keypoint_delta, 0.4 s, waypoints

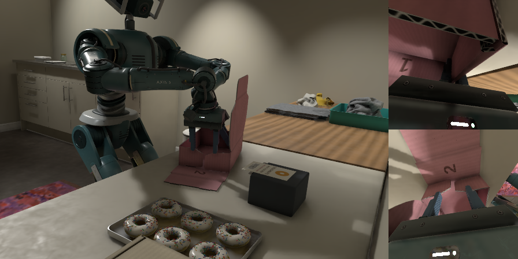R 45 284 918, 6 98 17, -96 1 28, 58. L 148 326 1140, 54 82 -17, 29 0 96, 10. Base. Camera 1157, 1 24 97, 100 -5 0

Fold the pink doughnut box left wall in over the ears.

R500510500502501499493499502 L487532502519485496521486504 B500500500
